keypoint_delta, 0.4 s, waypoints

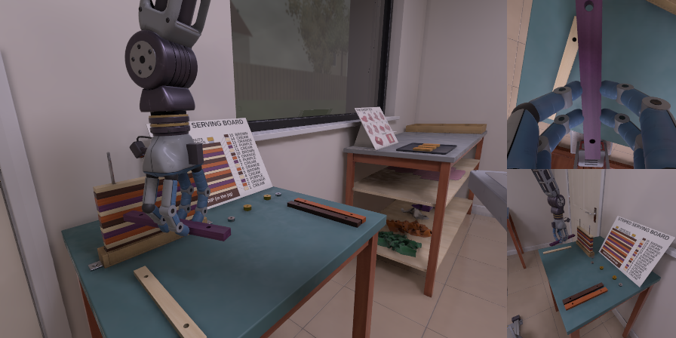R -130 178 390, 0 100 0, 41 0 91, 16, tips 19 -16 146, 18 16 145, -18 16 145, -18 -16 146. Base. Camera 1132, -1 23 97, 100 4 0

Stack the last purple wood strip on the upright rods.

R476421547518500510485500488t500522490i500470485m500470484r500531484 B500500500
